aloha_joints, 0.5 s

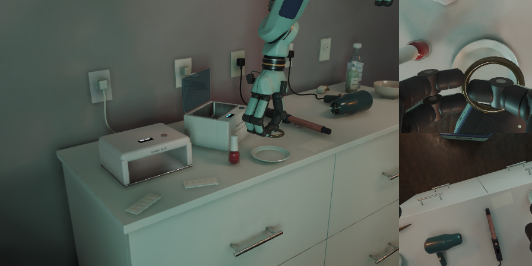R joints -35 32 4 73 -51 106 -82, 532 27 419, 0 0 -100, 0 100 0, 152, tips 0 -92 177, 15 90 178, -15 90 178. L joints 7 38 -9 97 -45 54 113, 587 400 75, -5 12 -99, 47 -87 -13, 1, tips 0 13 159, 15 -10 160, -15 -10 159. Torso joints 516. Camera -333 818 457, 91 -23 -35, -26 -97 -3
[0.115, 0.662, -0.153, 1.692, -0.788, 0.945, 1.973, 0.00, 0.000, 0.013, 0.159, 0.015, -0.010, 0.160, -0.015, -0.010, 0.159, -0.616, 0.557, 0.070, 1.282, -0.896, 1.857, -1.431, 1.00, 0.000, -0.092, 0.177, 0.015, 0.090, 0.178, -0.015, 0.090, 0.178, 0.516]

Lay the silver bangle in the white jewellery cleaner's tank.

[0.064, 0.592, -0.183, 1.611, -0.791, 1.025, 1.987, 0.00, 0.000, 0.002, 0.151, 0.015, -0.001, 0.154, -0.015, -0.002, 0.155, -0.615, 0.557, 0.070, 1.282, -0.896, 1.856, -1.432, 1.00, 0.000, -0.092, 0.177, 0.015, 0.090, 0.178, -0.015, 0.090, 0.178, 0.516]
